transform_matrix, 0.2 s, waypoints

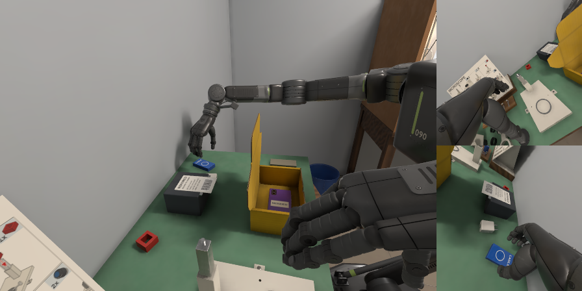R 666 -268 78, 0 0 -100, 57 82 0, 61, tips 15 9 125, 21 85 125, 4 85 125, -13 85 122, -27 84 111. L 416 318 256, 17 -4 -98, -95 24 -17, 96, tips 15 12 123, 21 -106 124, 4 -106 125, -13 -107 122, -28 -104 102. Base. Camera 526 481 471, 11 -89 -44, -99 -8 -7
right matrix: -0.823 0.569 -0.002 0.666 0.569 0.823 0.002 -0.268 0.003 0.000 -1.000 0.078; gripper: 0.061; thumb: 0.015 0.009 0.125; index: 0.021 0.085 0.125; middle: 0.004 0.085 0.125; ring: -0.013 0.085 0.122; little: -0.027 0.084 0.111
left matrix: -0.245 -0.955 0.169 0.416 -0.969 0.242 -0.043 0.318 0.000 -0.174 -0.985 0.256; gripper: 0.096; thumb: 0.015 0.012 0.123; index: 0.021 -0.106 0.124; middle: 0.004 -0.106 0.125; ring: -0.013 -0.107 0.122; little: -0.028 -0.104 0.102
base: 0.000 0.000 0.000

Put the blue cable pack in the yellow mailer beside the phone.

right matrix: -0.842 0.540 0.004 0.683 0.540 0.842 -0.003 -0.268 -0.005 0.000 -1.000 0.067; little: -0.028 0.087 0.110
left matrix: -0.246 -0.954 0.170 0.416 -0.969 0.242 -0.044 0.318 0.001 -0.175 -0.985 0.256
